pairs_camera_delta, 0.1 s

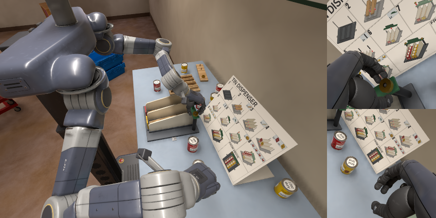R 85 223 452, 5 72 69, 76 -47 44, 21, tips 15 29 124, 24 65 126, 7 65 126, -10 40 66, -22 39 60. L 158 17 799, 5 71 70, -98 18 -11, 30, tips 15 -25 125, 24 -71 126, 6 -69 126, -10 -40 66, -21 -39 59. Base. Camera 720, -5 -72 -69

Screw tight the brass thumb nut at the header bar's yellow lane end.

R: position x=-1 y=+1 z=-1 rotation rx=+0.1 ry=+0.0 rz=+0.0 index index_x=+0 index_y=+0 index_z=+0 middle middle_x=+0 middle_y=+0 middle_z=+0 ring ring_x=+0 ring_y=+0 ring_z=-1 little little_x=+1 little_y=+0 little_z=+0 | L: position x=+4 y=+1 z=-2 rotation rx=-1.5 ry=-15.1 rz=-14.6 grip=-1 thumb thumb_x=+0 thumb_y=+0 thumb_z=+0 index index_x=+0 index_y=+2 index_z=+0 middle middle_x=+0 middle_y=+0 middle_z=+0 ring ring_x=+0 ring_y=+0 ring_z=+0 little little_x=+0 little_y=+0 little_z=-1 | base forward=+0 left=+0 turn_left=-0.1
